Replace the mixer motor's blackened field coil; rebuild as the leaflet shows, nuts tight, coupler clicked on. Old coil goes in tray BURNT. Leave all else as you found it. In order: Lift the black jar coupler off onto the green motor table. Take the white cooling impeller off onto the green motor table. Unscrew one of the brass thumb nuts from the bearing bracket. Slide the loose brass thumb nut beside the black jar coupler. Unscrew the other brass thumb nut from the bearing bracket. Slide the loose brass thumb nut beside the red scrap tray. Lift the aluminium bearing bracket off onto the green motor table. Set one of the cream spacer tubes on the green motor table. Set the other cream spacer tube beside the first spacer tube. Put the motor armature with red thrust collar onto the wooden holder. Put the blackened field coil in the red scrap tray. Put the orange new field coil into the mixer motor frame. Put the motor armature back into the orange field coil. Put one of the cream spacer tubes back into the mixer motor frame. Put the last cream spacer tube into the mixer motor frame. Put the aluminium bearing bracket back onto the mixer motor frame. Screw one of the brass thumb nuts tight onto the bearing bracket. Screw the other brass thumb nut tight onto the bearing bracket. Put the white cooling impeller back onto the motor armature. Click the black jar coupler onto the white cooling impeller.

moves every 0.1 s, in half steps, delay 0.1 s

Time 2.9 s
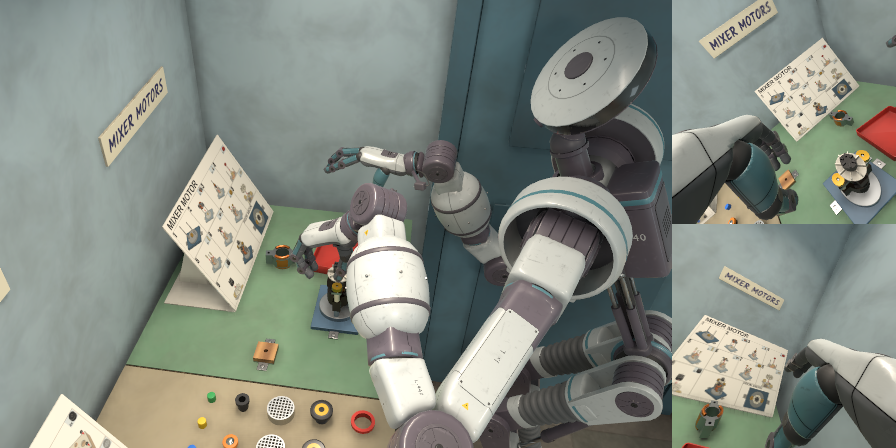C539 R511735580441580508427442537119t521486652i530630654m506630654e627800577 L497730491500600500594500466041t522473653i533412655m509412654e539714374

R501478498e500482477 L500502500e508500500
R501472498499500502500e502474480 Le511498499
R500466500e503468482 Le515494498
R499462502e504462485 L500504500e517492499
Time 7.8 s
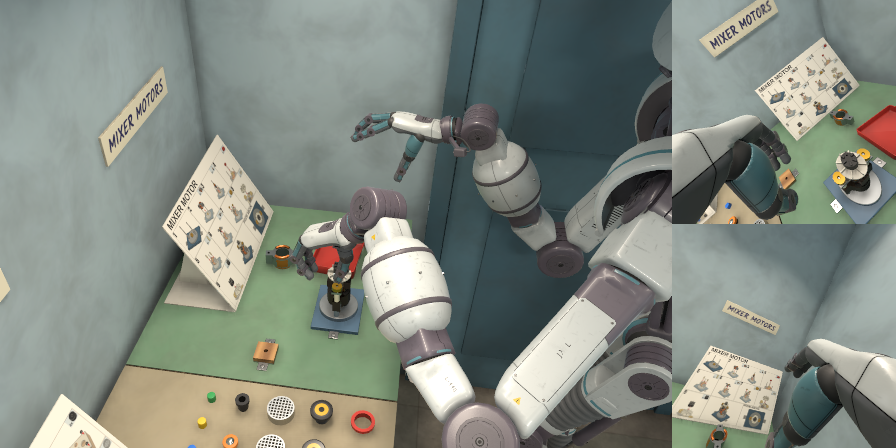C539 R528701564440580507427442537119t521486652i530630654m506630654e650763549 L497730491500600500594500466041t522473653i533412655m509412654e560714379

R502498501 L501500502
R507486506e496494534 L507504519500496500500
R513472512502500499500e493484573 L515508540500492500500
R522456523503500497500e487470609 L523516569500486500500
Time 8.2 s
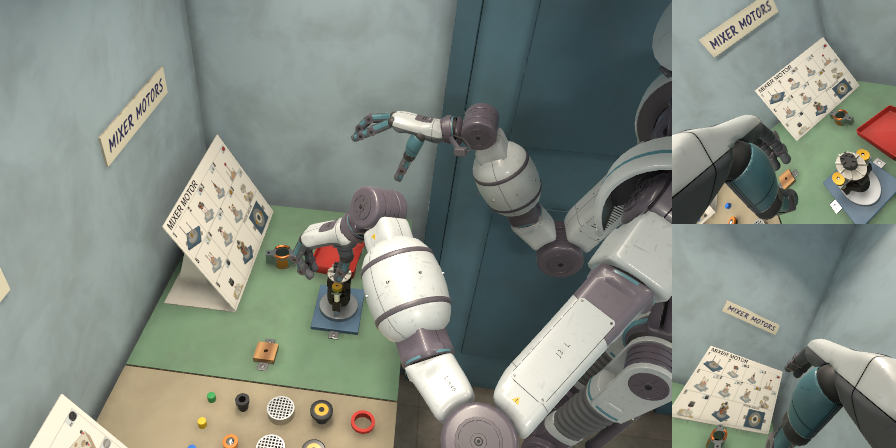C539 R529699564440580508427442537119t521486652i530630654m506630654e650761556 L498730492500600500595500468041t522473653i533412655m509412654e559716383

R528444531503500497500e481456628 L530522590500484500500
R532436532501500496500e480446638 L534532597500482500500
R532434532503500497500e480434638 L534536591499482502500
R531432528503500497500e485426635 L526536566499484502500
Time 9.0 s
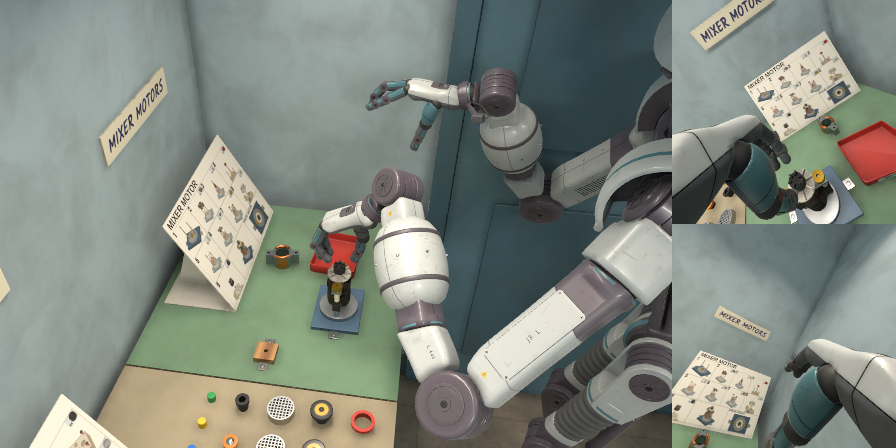C539 R537684571443581510426443535119t521486652i530630654m506630654e646749587 L506738515500600500599500483041t522473653i533412655m509412654e556729407

hold
hold
hold
R499498502e495506482
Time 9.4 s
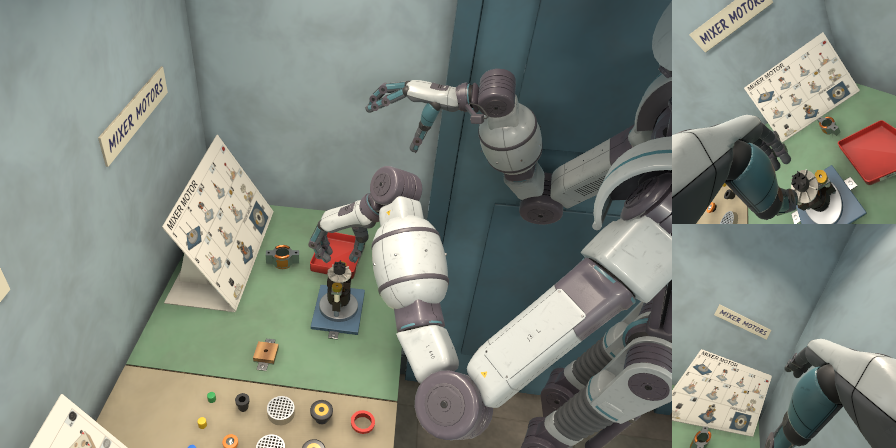C539 R537684571443582510425444536119t521486652i530630654m506630654e646749587 L506738515500600500598500483041t522473653i533412655m509412654e556729407

Re488516457
Re484522439
Re486520440
hold
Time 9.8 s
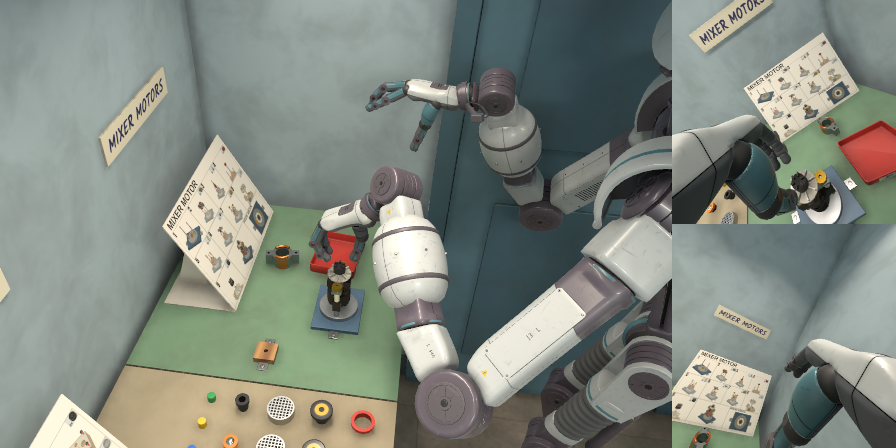C539 R537684572443582509425444536119t521486652i530630654m506630654e643752577 L507738515500600500598500483041t522473653i533412655m509412654e556729407

hold
hold
hold
hold
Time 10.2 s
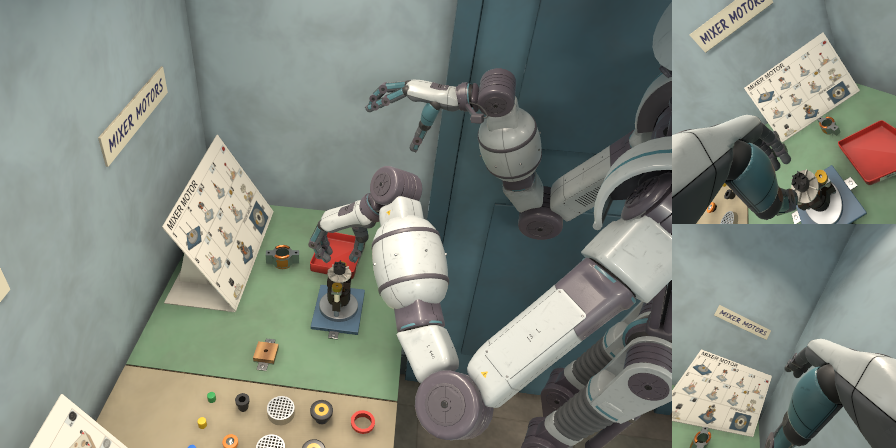C539 R537684572443582510425444536119t521486652i530630654m506630654e643753576 L506738515500600500598500483041t522473653i533412655m509412654e556729406

hold
L501510504501514502500t500497500i500502500m500502500
L503522511501528504500t500494499i500503499m500502499
L503530511503534505500t500499500i500502500m500501500
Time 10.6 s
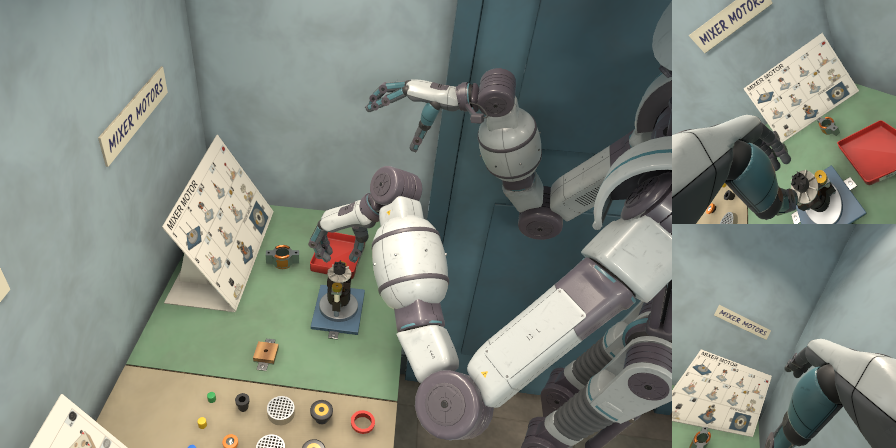C539 R537684572443582510425444536119t521486652i530630654m506630654e643753576 L506739516499600500597501477038t522471653i533413655m509413654e557729404

L502532509503534505500t500496500i500503500m500502500
L501534504503536505500t500490498i500505499m500505499
L502534501503534505500t500499500i500501500m500501500
L501528498503522505500t500504500i500498500
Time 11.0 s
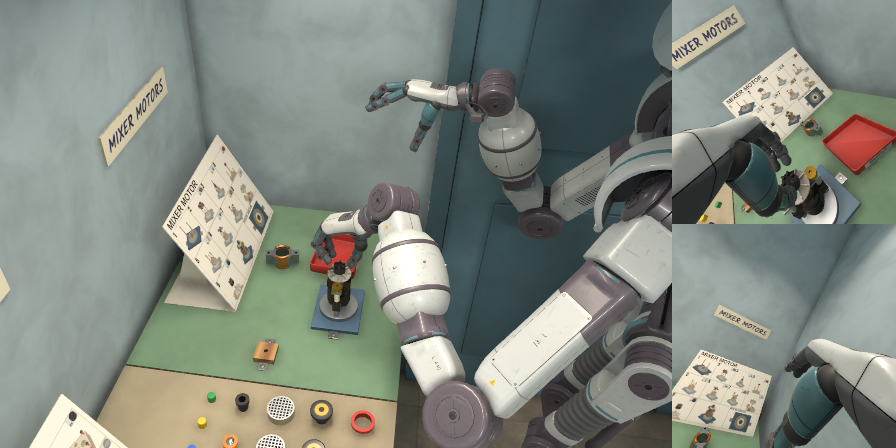C539 R537684572443582510425444536119t521486652i530630654m506630654e643753576 L507746518496600502589504454027t522464652i533417654m509416654e559727396

L500520500t500507501m500497501
L500512500502502501500
hold
hold
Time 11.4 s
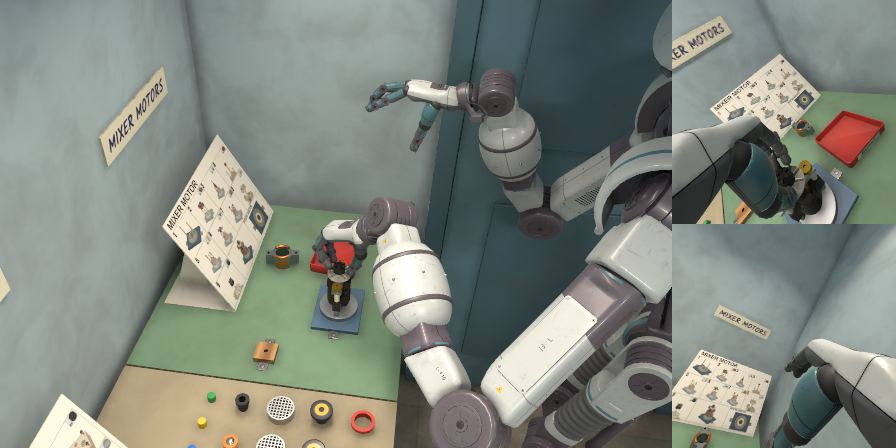C539 R537684572443582510425444536119t521486652i530630654m506630654e643753576 L507749518494600503585507448035t522470653i533414654m509414654e561727394

hold
L500502500t500498500i500501500m500502500
L500504500t500495500i500504500m500505500
hold
L500502500t500496500i500504500m500505500
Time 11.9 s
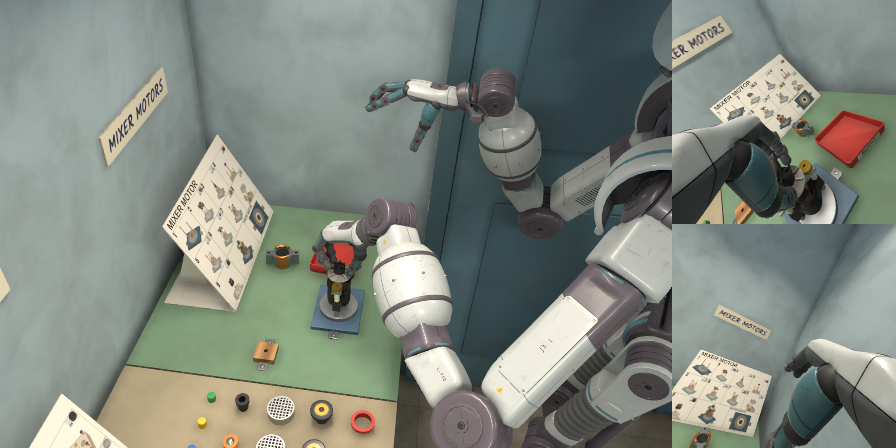C539 R537684572443582510425444536119t521486652i530630654m506630654e643753576 L507750518495600503585507448030t522467653i533417654m509417655e561727393

Lt500497500i500504500m500505500
Lt500497500i500504500m500505500
Lt499501500i500504500m501500500
Li500504500
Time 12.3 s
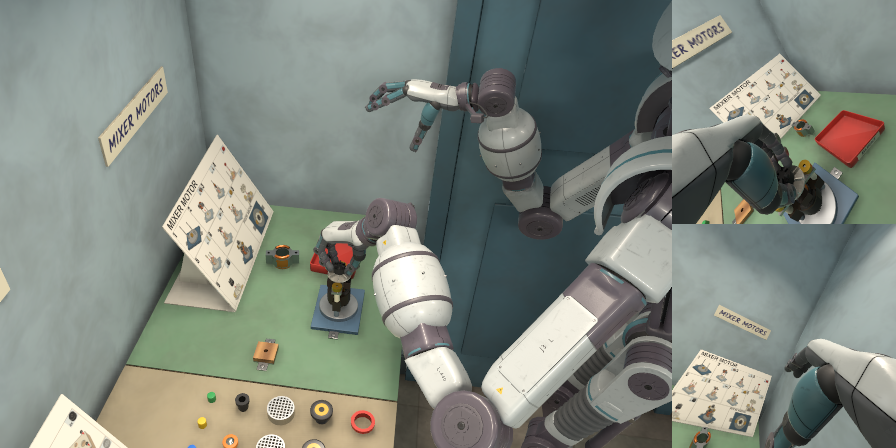C539 R537684572443582510425444536119t521486652i530630654m506630654e643753576 L507750518494600504585507448024t522465653i533421654m509421655e561727393

Lt500493498i500502499m500505498
Lt502477493i499508497m499512495
Lt503475492i498509496m499513495
Lt503474492i498511497m499513495
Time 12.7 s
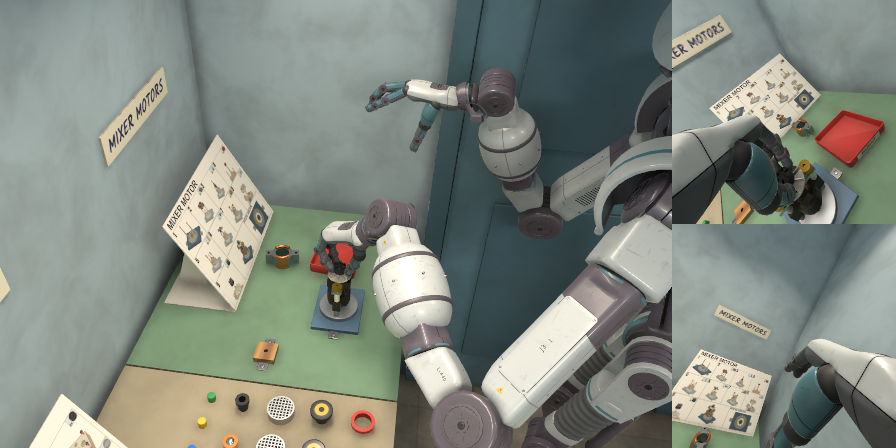C539 R537684572443582510425444536119t521486652i530630654m506630654e643753576 L507750518494600503585507448020t522463652i534423654m509422654e561727393

Lt503474491i498511496m499514494
hold
Lt502474491i498512496
L502496501
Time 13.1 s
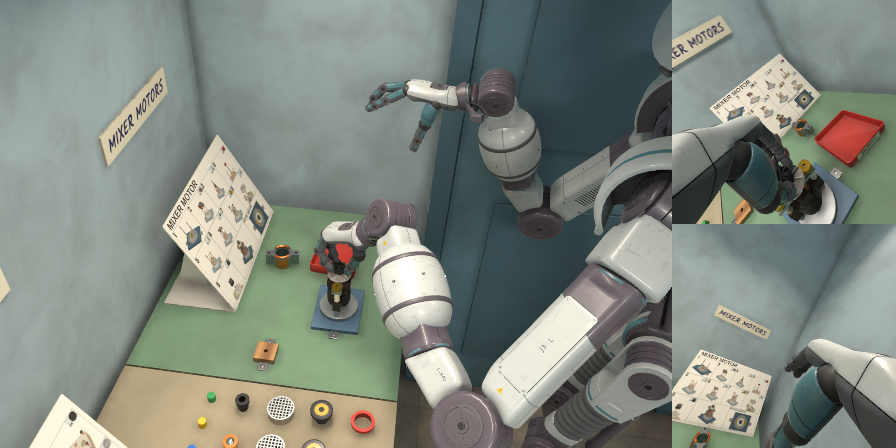C539 R537684572443582510425444536119t521486652i530630654m506630654e643753576 L507750518494600504585507448019t522462652i533423654m509422654e561727393

hold
hold
L500498500
hold
hold
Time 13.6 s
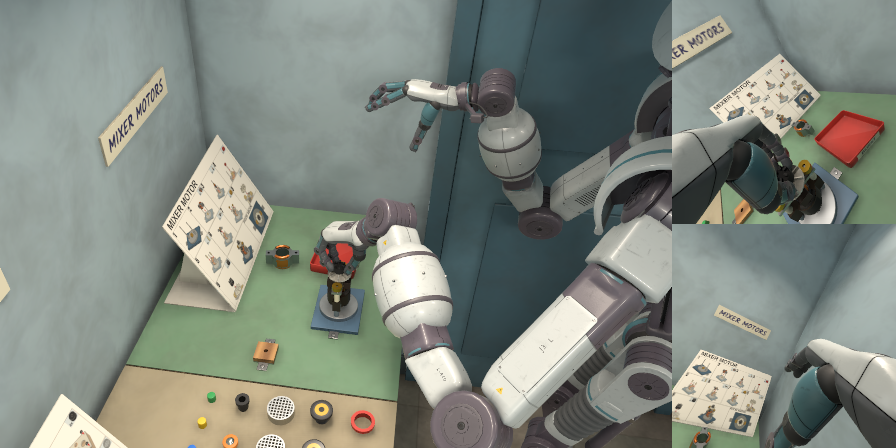C539 R537684572443582510425444536119t521486652i530630654m506630654e643753576 L507750518494600504585507448019t522462652i533423654m509422654e561727394

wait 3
L500496500
L500494500
L500490500
L500488500t502472490i498513496m499515494
L500486500t502468488i498515495m499516493
L502482501t503465486i498517494m499518492
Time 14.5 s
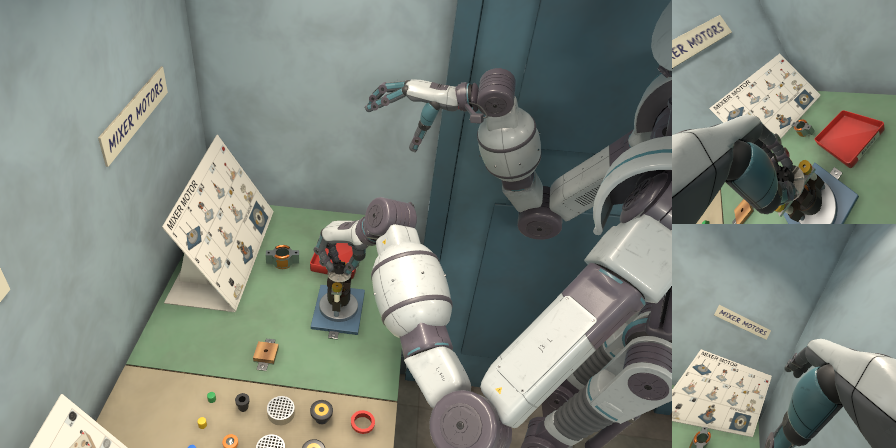C539 R537684572443582510425444536119t521486652i530630654m506630654e643753576 L507749518495600503585506448018t522462653i533424654m508423654e561727394

L502480501t503463485m500519492
L502494499t502470488i497514495m500516493
L500496500t501476491i497511496m500514494
L498492499
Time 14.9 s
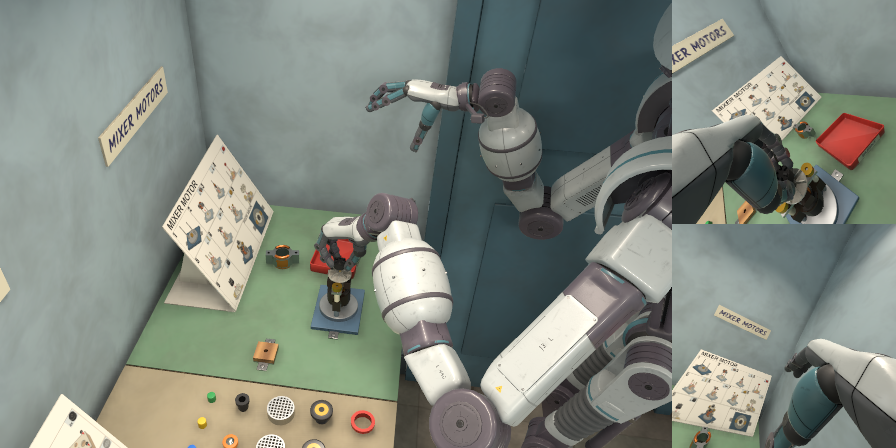C539 R537684572443582510425444536119t521486652i530630654m506630654e643753576 L507746518494600503585507448018t522461652i534424654m509422654e560726394

L500490500
L502490501
hold
L500498500
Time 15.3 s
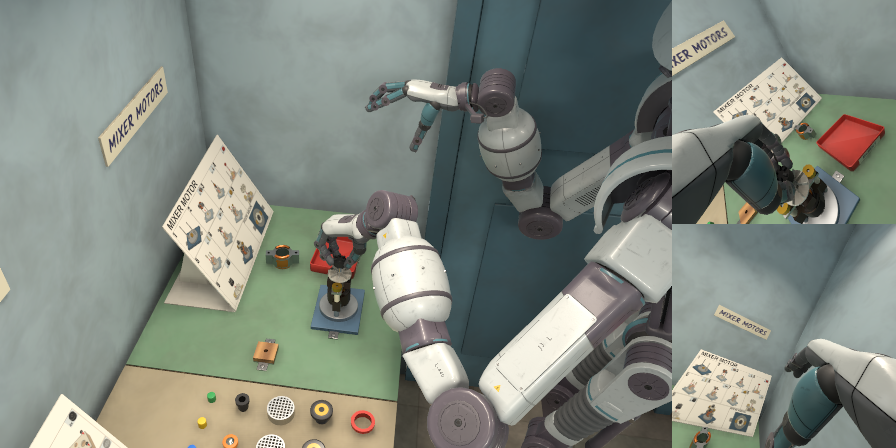C539 R537684572443582510425444536119t521486652i530630654m506630654e643753576 L507744518494600504585507448018t522462652i533424654m509422654e559726394

hold
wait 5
L500502500
hold
L500500500
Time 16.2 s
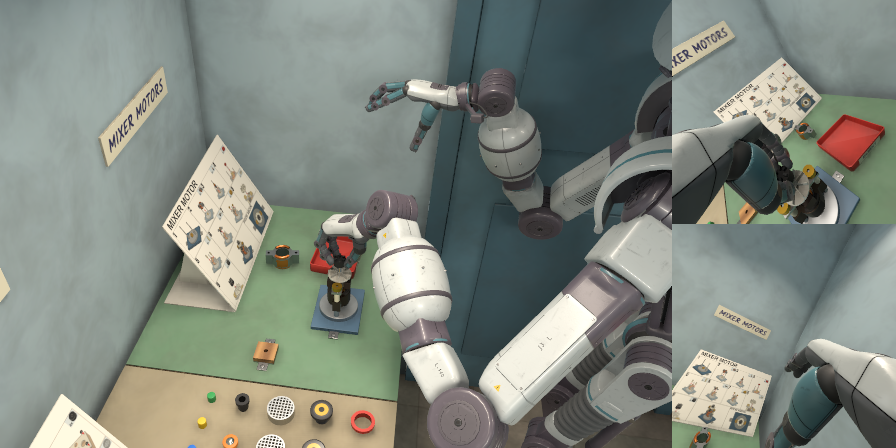C539 R537684572443582510425444536119t521486652i530630654m506630654e643753576 L507745518494600503585507448018t522462652i533424654m509422654e559726394

hold
L502494492500498500500t501480494i499509497m500511496
L506488479501496498500t500484496i499507498m500509497
L512496453499492498500t500486496i499506498m500508497e510480457
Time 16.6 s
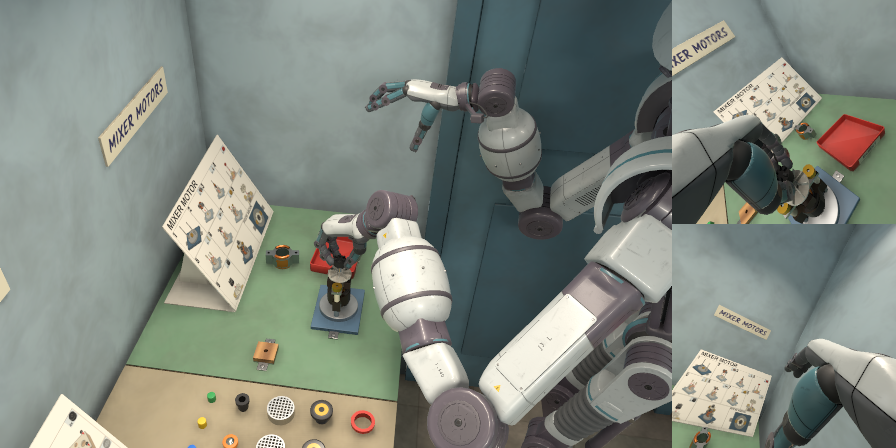C539 R537684572443582510425444536119t521486652i530630654m506630654e643753576 L507744517495600503586506449019t522462652i534424654m509422654e560725393

L518516426499486498500t500488497i499504499e527474431
L523538407499484498500t500489497m500507497
L525550401499482496500t500490498i499504499
L524556403499482496500t500490498i499503499m500506498
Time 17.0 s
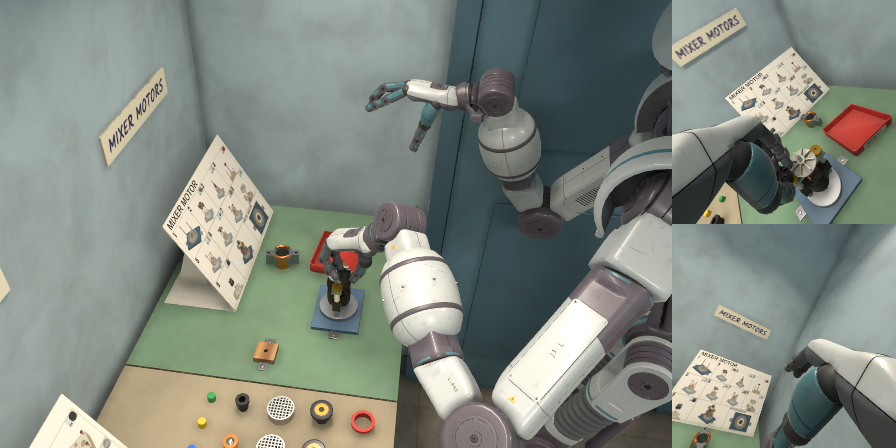C539 R537684572443582510425444536119t521486652i530630654m506630654e643753576 L511749501496600503590505457020t522463653i534423654m509422655e567720377

L525562407497482495500t500491498
L523568409497480497500
L522570411497480497500e547458431
L521574414497482497500
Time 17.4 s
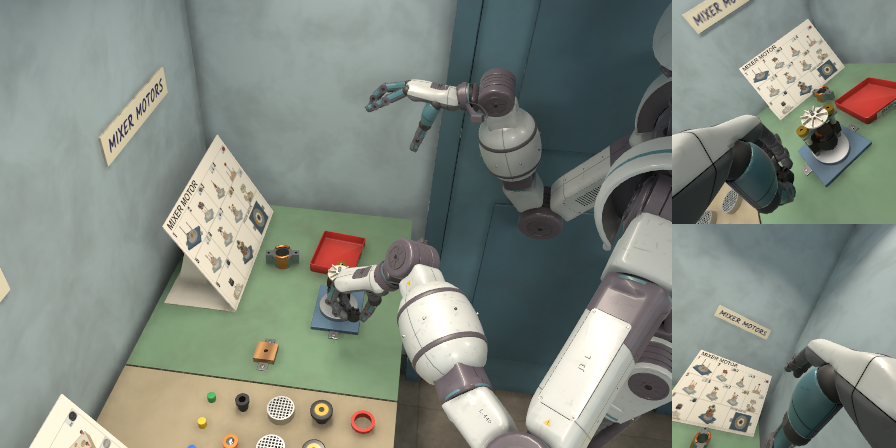C539 R537684572443582510425444536119t521486652i530630654m506630654e643753576 L516762482499600501595502470020t522463653i534423654m509422655e578712361

L519578420497482495500
L517578434499484496500
L511568455499486498500
L505552476498490499500
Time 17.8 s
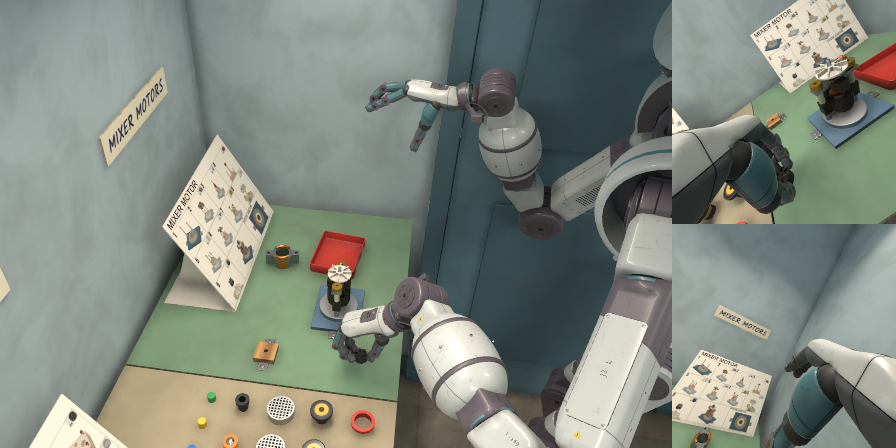C539 R537684571443582510425444536119t521486652i530630654m506630654e643753576 L520777467502600501598498482020t522463653i534423654m509422655e586708353

L502540492
L501526498
L499512502
hold
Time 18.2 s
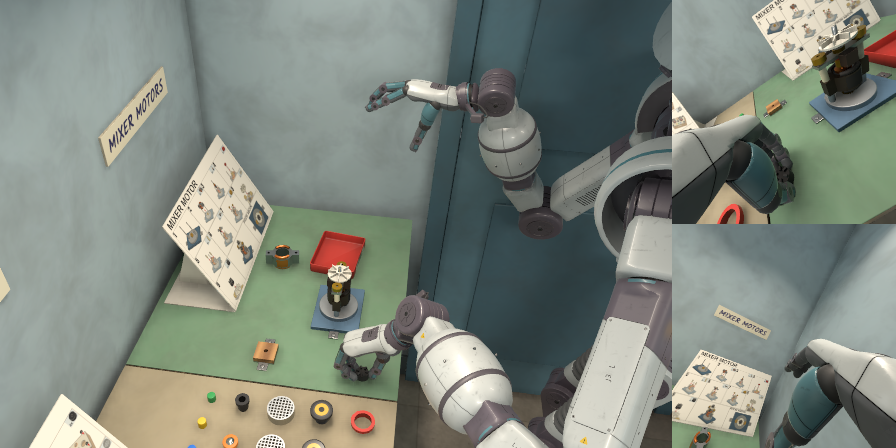C539 R537684572443582510425444536119t521486652i530630654m506630654e643752576 L520784465502600500599498485020t522463653i534423654m509422655e589712354

L500500500
hold
Lt500495499i500502500m500503499
L500502500t500499500i500501500m500501500
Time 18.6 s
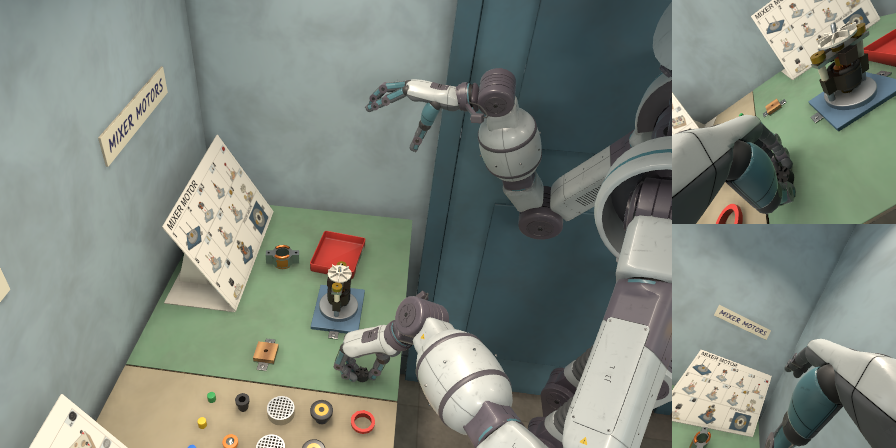C539 R537684572443582510425444536119t521486652i530630654m506630654e643752576 L520784465502600500599498485021t522463653i534423654m509422655e589712354

Lt500501500i500499500m500499500
hold
Lt500501500i500498500m500499500
Lm500499500
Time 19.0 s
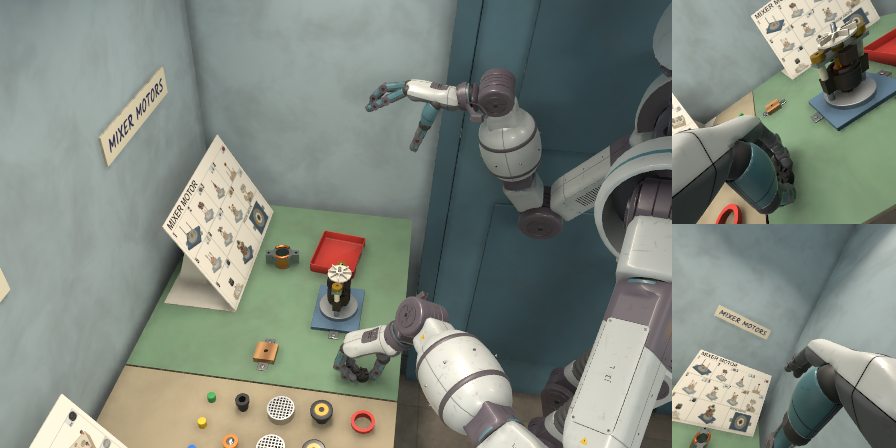C539 R537684572443582510425444536119t521486652i530630654m506630654e643752576 L520785465502600500599498485024t521465653i534422654m509420655e589712354

Lt500505500i500495500m500494500
Lt500509499i500491500m500489499
Lt500511500i500488500m500488499
Lt500511500i500488500m500489500
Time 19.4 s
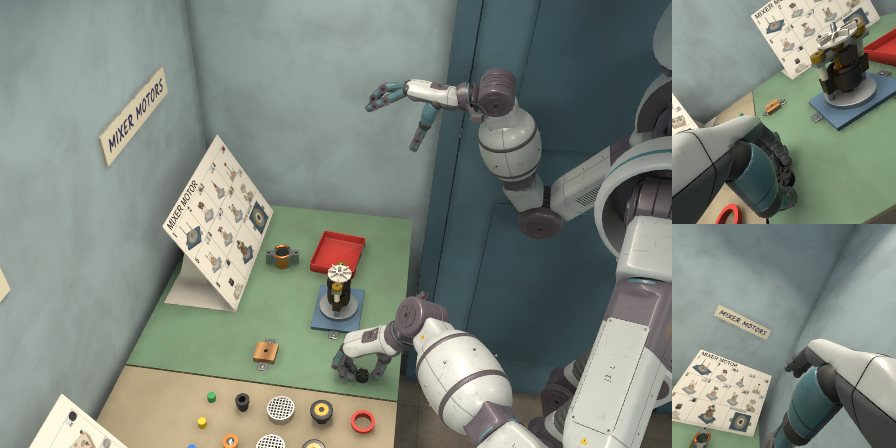C539 R537684572443582510425444536119t521486652i530630654m506630654e643752576 L520785465502600500599498485042t521473653i534413654m509410654e589712354

L500486500t500510500i500489500m500491500
L500462500t500508500i500491500m500492500e483476493
L497438510500504500500
L495426526500510500500
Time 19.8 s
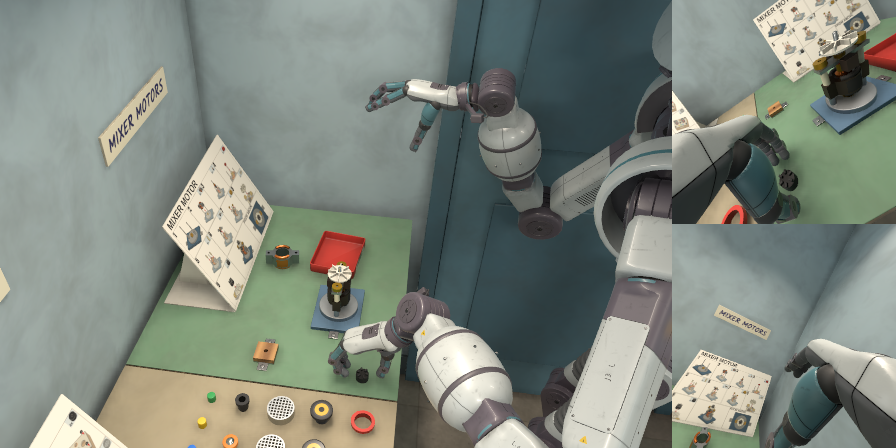C539 R537684572443582510425444536119t521486652i530630654m506630654e643753576 L520778466502600500599498484063t521484653i534401654m509400654e586708353

L488422547500514500500
L483426566500516500500
L479430577500518500500
L476434583500518500500
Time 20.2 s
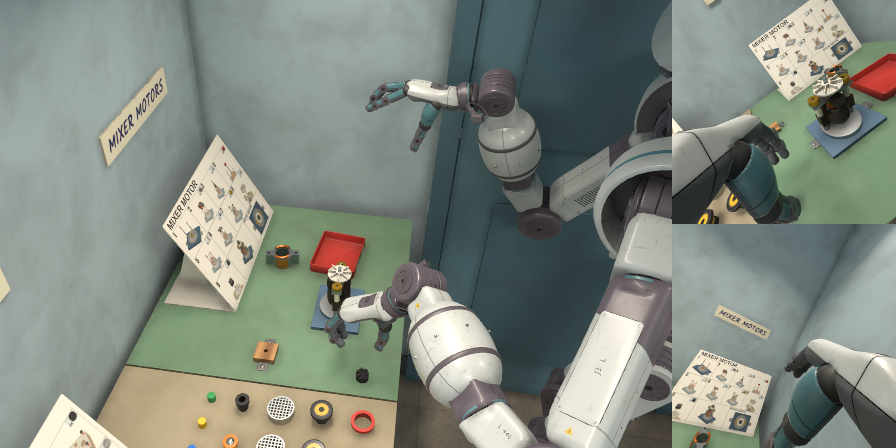C539 R537684572443582510426444536119t521486652i530630654m506630654e643753576 L517763478501600500596499473065t521484653i534400654m509399654e578711360

L477440587500518500500
L478444589502518501500
L477446591502518501500
L475448593502518501500
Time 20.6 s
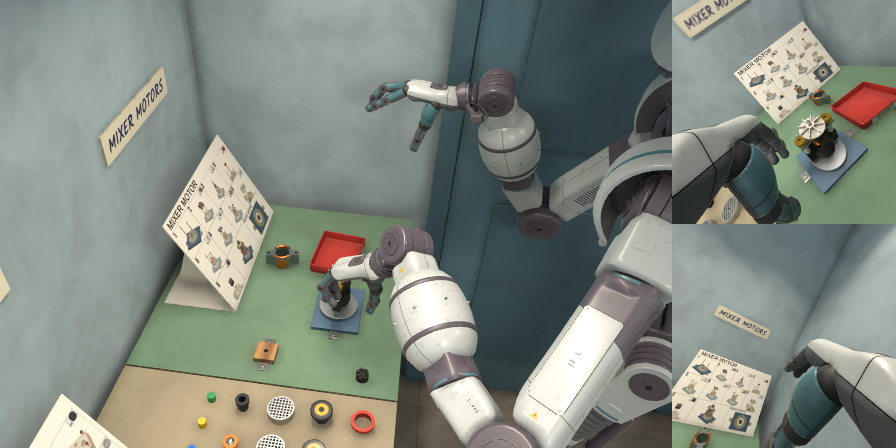C539 R537684572443582510426444536119t521486652i530630654m506630654e643753576 L512751496501600500592499461065t521484653i534400654m509399654e567719376

L475456593502516501500
L476464591502516501500
L481478578502514501500
L486496556499510502500
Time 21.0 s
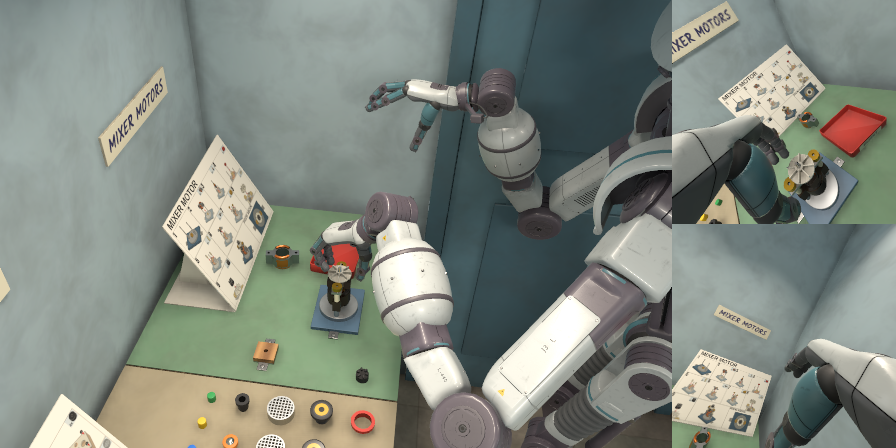C539 R537684572443582510425444536119t521486652i530630654m506630654e643753576 L508743514501600500587499451065t521484653i534400654m509399654e558724394

L493508531499506502500
hold
L500500500502502501500
hold
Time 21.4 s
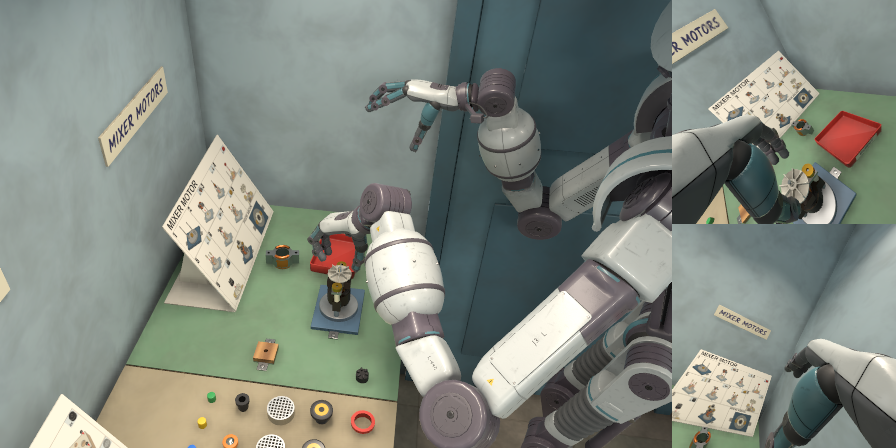C539 R537684572443582510425444536119t521486652i530630654m506630654e643753576 L507744518500600500586500448065t521484653i534400654m509399654e556725397

hold
Lt500501500i499498500m500501500
Lt500507501i497491502m499512497
Lt500518501i494484502m498536476
Lt500523499i493478499m499542453
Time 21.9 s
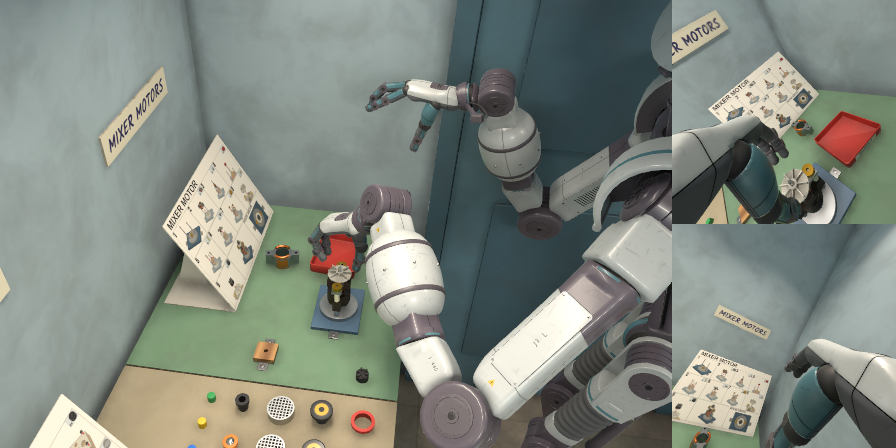C539 R537684572443582510425444536119t521486652i530630654m506630654e643753576 L507744518500600500585500448068t521489654i532393656m508407652e557725397

Lt500521498i492481497m500529448
Lt500513498i493488497m501511465
Li496495498m501502487
Lm501501495
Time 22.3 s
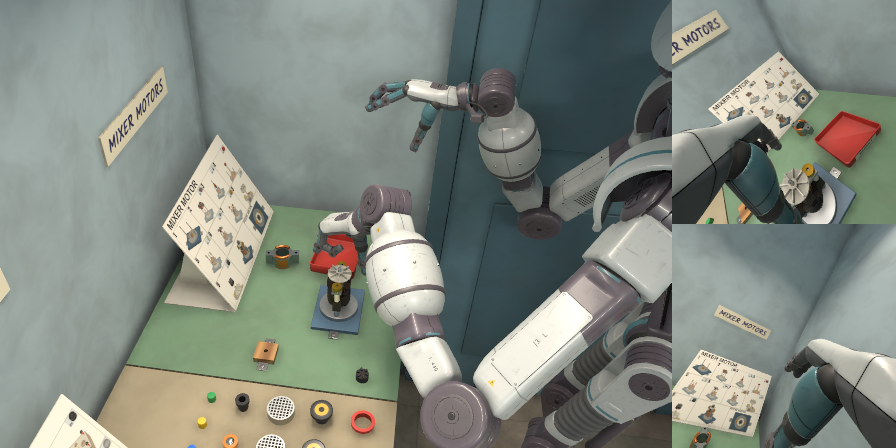C539 R537684572443582510425444536119t521486652i530630654m506630654e643753576 L507744518500600500585500448085t521513652i522371653m508445596e557725397

hold
L498508499t500496501i499502500
L499522498502498501500t500493501i499504500
L501536498t500490501i499506500
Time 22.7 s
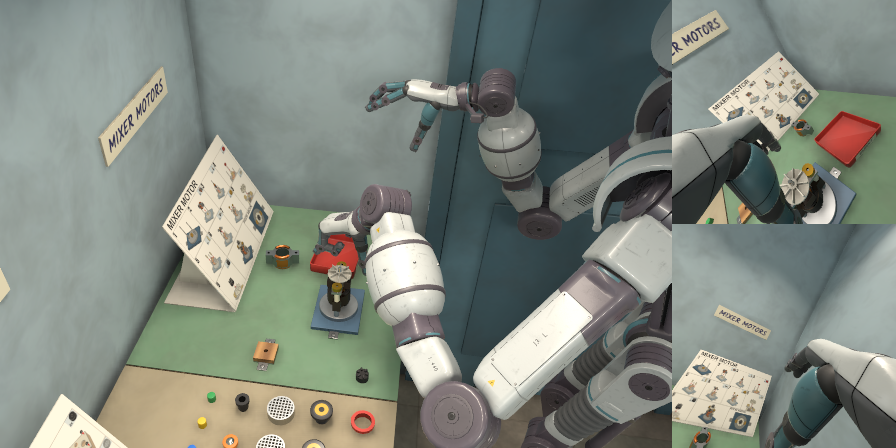C539 R537684572443582510426444536119t521486652i530630654m506630654e643753576 L506745518500600500585500448079t521511653i521378655m509446593e557726397

L501544498501496502500t500489500i500506499
L501540498t500489500i500504498e515508492
L500534500t500489500e510504493
L500520500499498502500t500490500i500504499
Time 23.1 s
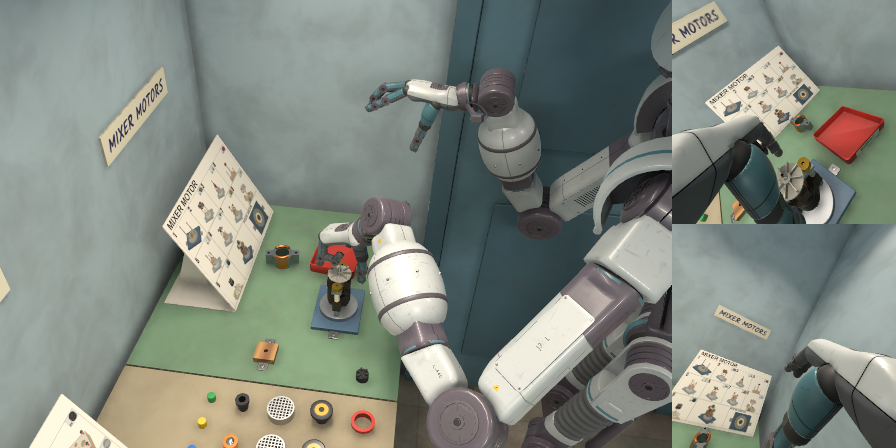C539 R537684572443582510425444536119t521486652i530630654m506630654e643753576 L507753517499600501586501450060t521497653i521388655m509446593e560727395

Lt500489500i500507500
L500502500t500490500i500510500
Lt500496500i500505500
Lt500497500i500505500
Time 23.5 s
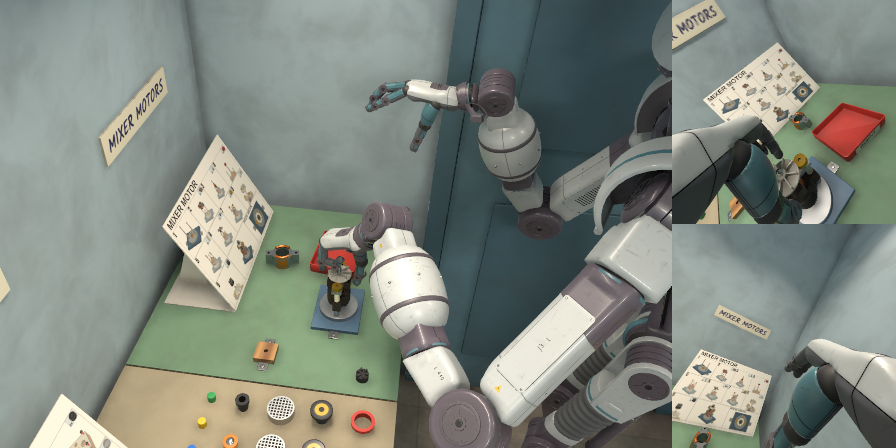C539 R537684572443582510425444536119t521486652i530630654m506630654e643753576 L507755517498600501587502451044t521485653i521396655m509446593e561728395

Lt500496500i500506500
L500502500t500492500i500509500
Lt500490500i501511500
Lt500490500i501511500
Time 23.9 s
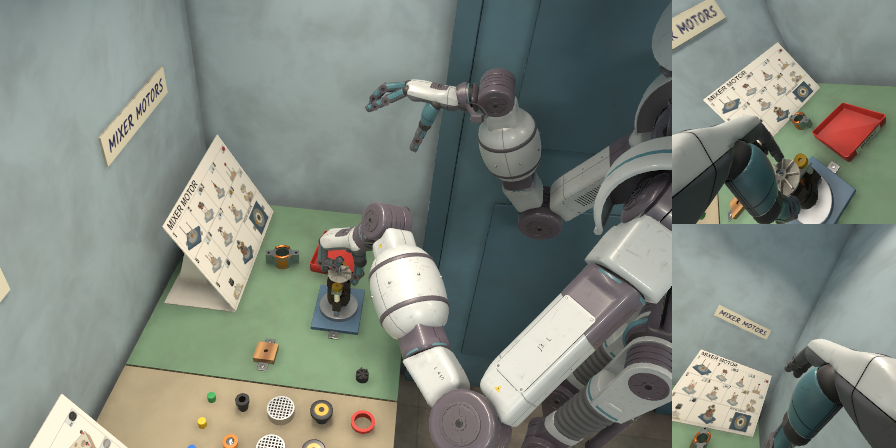C539 R537684572443582510425444536119t521486652i530630654m506630654e643753576 L506755517498600501587502451034t521479653i521404655m509446593e561728395

Lt500499500i500502500m500500499
Lt500499499i500503499m500501496
hold
Lt501494499i501506499m500500496
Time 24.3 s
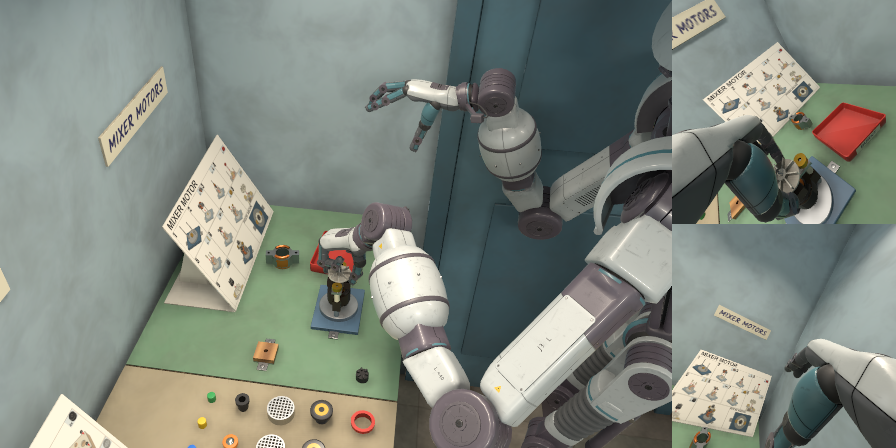C539 R537684572443582510425444536119t521486652i530630654m506630654e643753576 L506756517498600501587502451031t521478653i522407654m509446590e561728395

Lm500500496
Lm500500496
Lt500495500m500500496
hold
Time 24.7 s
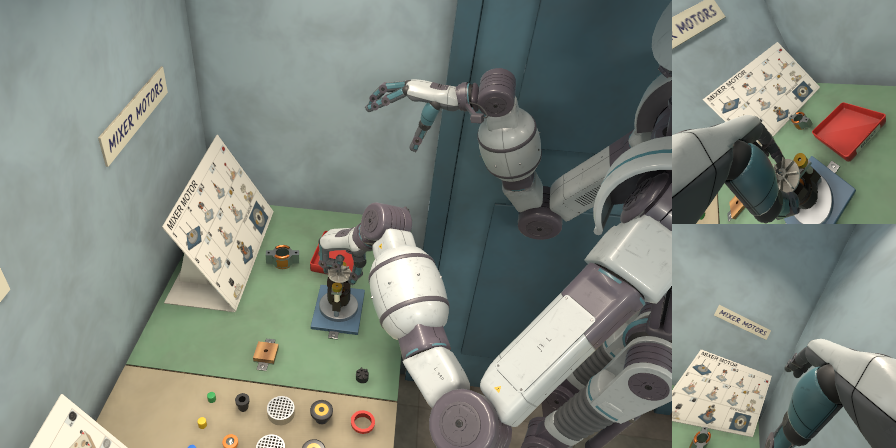C539 R537684572443582510425444536119t521486652i530630654m506630654e643753576 L506756517498600501587502451030t522477653i522407654m509446585e561728395

Lm500499498
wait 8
L501496498t500497500i500503500
L501494498t500499500i500501500
Lt500501500i500499500
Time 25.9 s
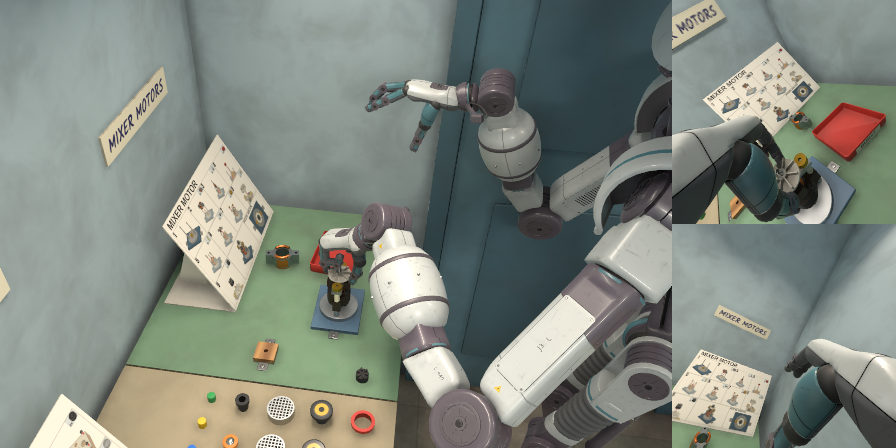C539 R537684572443582510425444536119t521486652i530630654m506630654e643753576 L506755517498600501587502451031t521477653i522406655m509445583e561728395

hold
Lt500501500i500499500
Lt500502500i500499500
Li500499500
hold
Lm500500502
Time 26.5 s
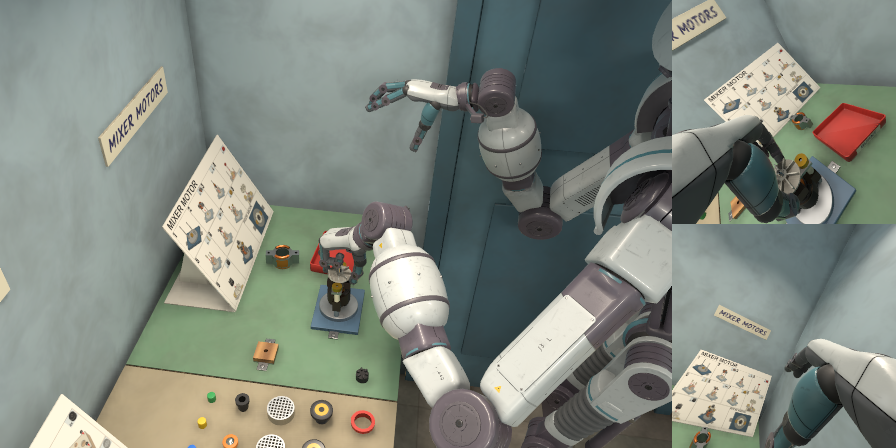C539 R537684572443582510425444536119t521486652i530630654m506630654e643753576 L507755517498600501587502451035t521480653i522404655m509445583e561728395

hold
Lt500497500i500502500m500500509
Lt500494500i500505500
hold
Lt500499500i500501500
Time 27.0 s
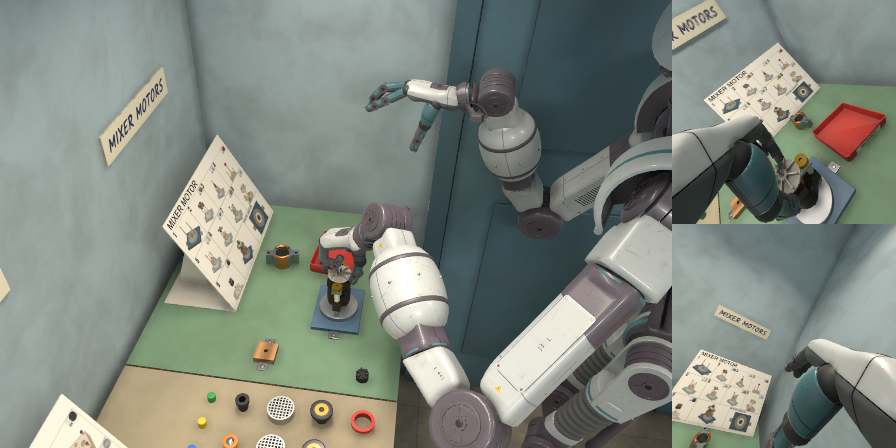C539 R537684572443582510425444536119t521486652i530630654m506630654e643753576 L507755517498600501587502451031t521477654i521406655m509445592e561728395

Lt501489498i502511498m500500499
Lt502478495i503522495m500501496
Lt502469492i504530492
Li504529493m500500496
Lt502470492i504530492m500500496
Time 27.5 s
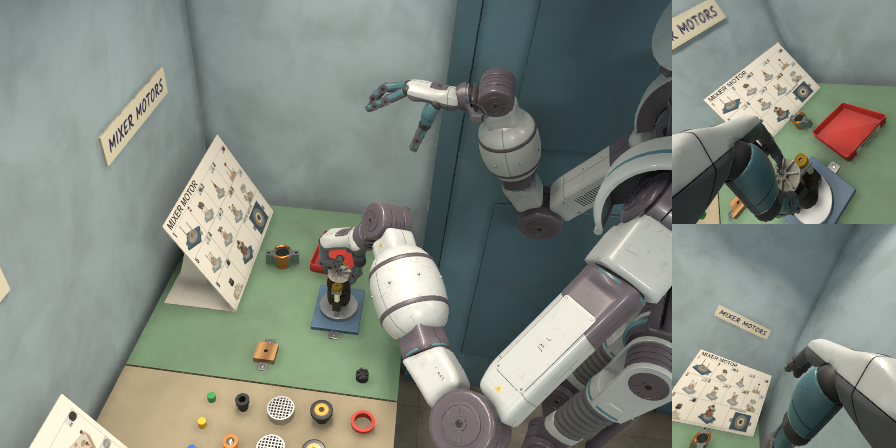C539 R537684572443582510425444536119t521486652i530630654m506630654e643753576 L506755517498600501587502451028t521475653i522408654m509446588e561728395

Lm500500496
Lm500500496
hold
Lm500500496
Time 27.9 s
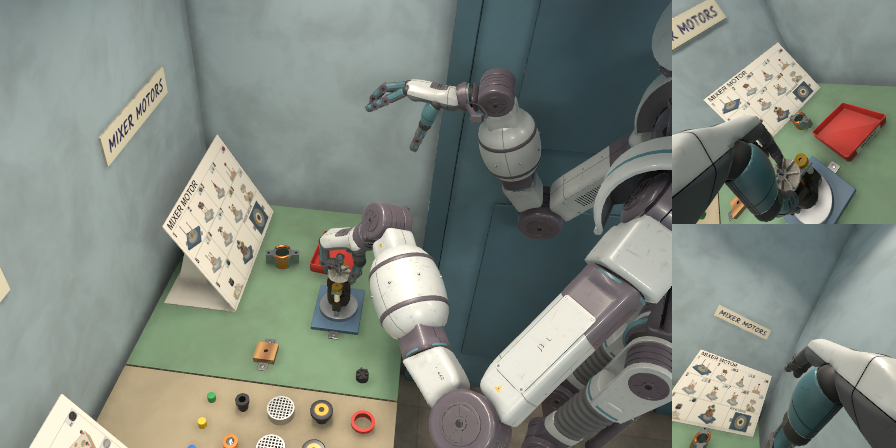C539 R537684572443582510425444536119t521486652i530630654m506630654e643753576 L507755517498600501587502451028t521475653i522408654m509446583e561728395

hold
L499498502
L500496500m500499498
L500492500
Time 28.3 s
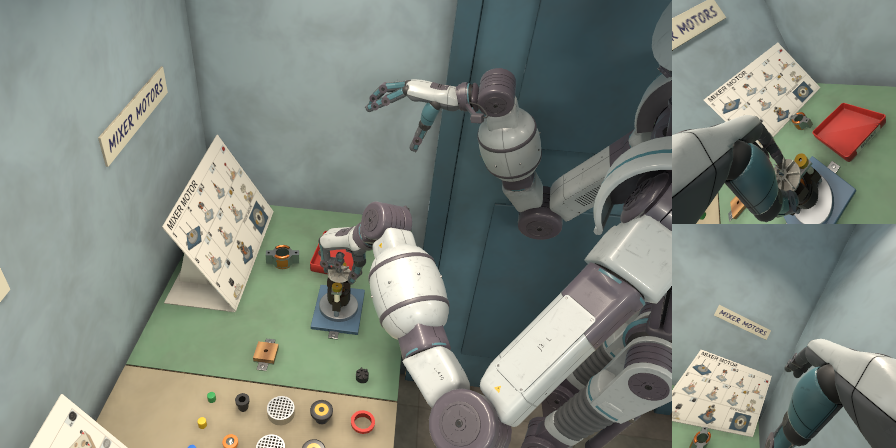C539 R537684572443582510425444536119t521486652i530630654m506630654e643753576 L507755517498600501587502451028t521475653i522408654m509446580e561728395

L500490500
L500488500
L502486501
L502486501
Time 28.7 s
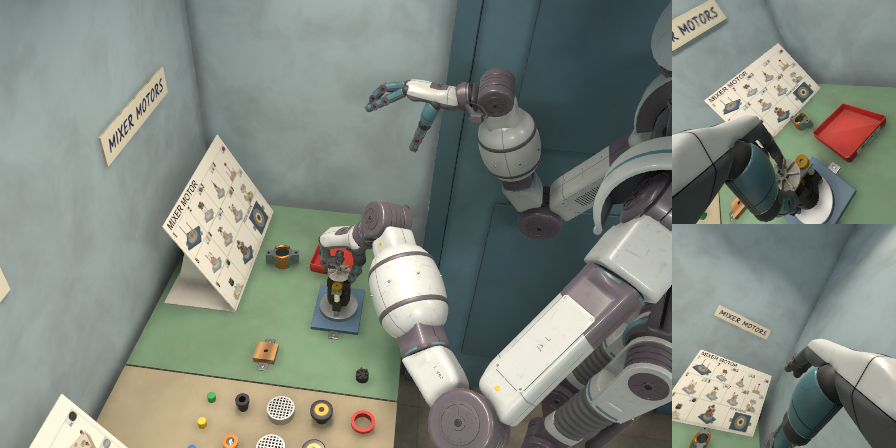C539 R537684572443582510425444536119t521486652i530630654m506630654e643753576 L506753517498600501587502451028t521475653i522408654m509445579e560728395

L500488500
L500484500
L500484500
L502486501
